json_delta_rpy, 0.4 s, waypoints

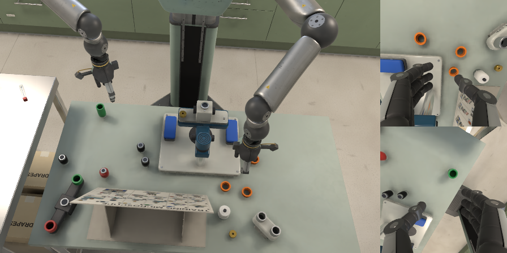R 373 -308 200, 1 0 -100, -85 -52 -1, 71, tips 0 -45 145, 23 44 147, 0 44 147, -23 44 147. L 605 225 144, 0 2 -100, 100 0 0, 43, tips 0 31 145, 23 -30 147, 0 -30 147, -23 -29 147. Base. Camera 1140 20 1182, -54 0 -84, -7 100 5

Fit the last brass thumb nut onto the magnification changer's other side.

{"right": {"position": {"x": 1.8, "y": 3.9, "z": 0.6}, "rotation": {"roll": -0.2, "pitch": 0.1, "yaw": 0.0}, "thumb": {"thumb_x": 0.0, "thumb_y": -0.1, "thumb_z": -0.1}, "index": {"index_x": 0.0, "index_y": 0.3, "index_z": 0.0}, "middle": {"middle_x": 0.0, "middle_y": 0.3, "middle_z": 0.0}, "ring": {"ring_x": 0.0, "ring_y": 0.3, "ring_z": 0.0}}, "left": {"position": {"x": 1.4, "y": 3.8, "z": -2.1}, "rotation": {"roll": -0.2, "pitch": 0.1, "yaw": 0.0}, "thumb": {"thumb_x": 0.0, "thumb_y": 0.2, "thumb_z": 0.0}, "index": {"index_x": 0.0, "index_y": -0.1, "index_z": 0.0}, "middle": {"middle_x": 0.0, "middle_y": -0.2, "middle_z": 0.0}, "ring": {"ring_x": 0.0, "ring_y": -0.2, "ring_z": 0.0}}, "base": {"forward": 37.0, "left": 84.1, "turn_left": -5.6}}
